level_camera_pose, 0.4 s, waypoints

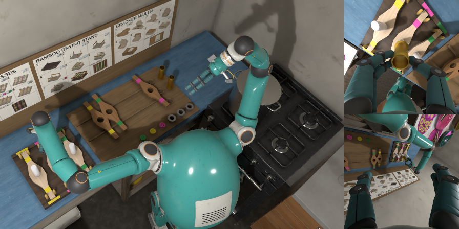R 218 964 782, -63 75 -21, -34 -51 -79, 126, tips 0 -75 146, 12 74 147, -12 74 147. L -378 1387 682, -1 100 -1, 21 1 98, 27, tips 0 22 145, 12 -23 146, -12 -22 146. Base. Camera 1600, 11 83 54, 99 -13 0
R555741446437575479466449421126t500500500i500500500m500500500 L406847421499600499521501598027t500500500i500500500m500500500 B500500500

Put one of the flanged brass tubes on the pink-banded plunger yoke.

R555741445 L406857421499600499522501598012t500484494i500512496m500513496
